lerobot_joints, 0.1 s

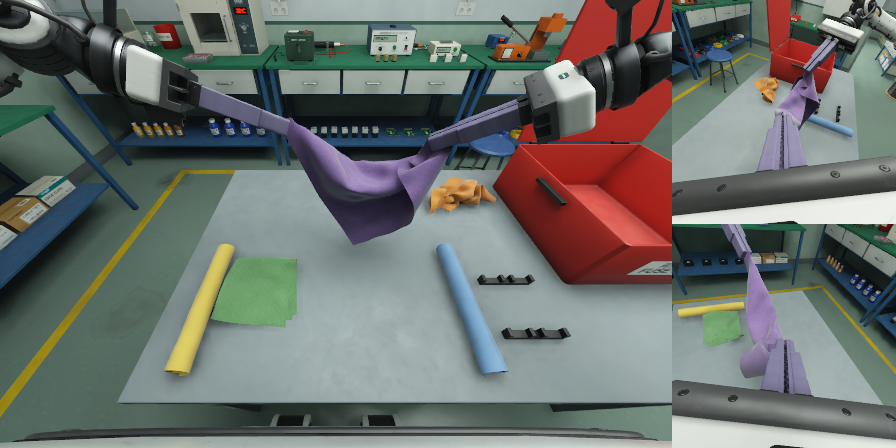R joints 107 70 -91 105 -52 54 -35, 507 -174 1112, 35 74 -57, 91 -42 0, 2. L joints 105 60 -90 103 -42 49 -23, 498 88 1142, 22 -86 -47, -87 -39 29, 2. Torso joints 333. Base. Head 0 48. Camera 149 0 1300, 67 0 -74, 0 -100 0
{"right_j1.pos": 106.6, "right_j2.pos": 69.7, "right_j3.pos": -91.1, "right_j4.pos": 105.4, "right_j5.pos": -51.8, "right_j6.pos": 54.2, "right_j7.pos": -34.8, "right_grip.pos": 2, "left_j1.pos": 105.2, "left_j2.pos": 59.8, "left_j3.pos": -90.0, "left_j4.pos": 103.0, "left_j5.pos": -42.3, "left_j6.pos": 49.3, "left_j7.pos": -22.8, "left_grip.pos": 1, "t1.pos": 332.9, "forward.pos": 0.0, "left.pos": 0.0, "turn_left.pos": 0.0, "pan.pos": -0.1, "tilt.pos": 48.1}

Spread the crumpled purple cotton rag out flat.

{"right_j1.pos": 105.0, "right_j2.pos": 70.7, "right_j3.pos": -94.8, "right_j4.pos": 106.5, "right_j5.pos": -50.0, "right_j6.pos": 50.3, "right_j7.pos": -40.0, "right_grip.pos": 0, "left_j1.pos": 110.0, "left_j2.pos": 56.3, "left_j3.pos": -91.1, "left_j4.pos": 102.4, "left_j5.pos": -45.9, "left_j6.pos": 50.7, "left_j7.pos": -20.6, "left_grip.pos": 0, "t1.pos": 331.6, "forward.pos": -0.1, "left.pos": 0.0, "turn_left.pos": 0.0, "pan.pos": -0.1, "tilt.pos": 48.1}
